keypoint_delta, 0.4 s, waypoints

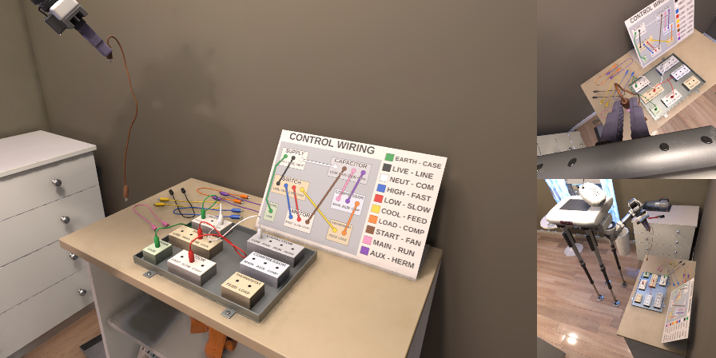R -366 56 873, 54 77 34, 54 -1 -84, 11. Base. Camera 560, 0 39 92, 100 -1 0

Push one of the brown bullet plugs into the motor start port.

R501495500505502489493502508 B500500500
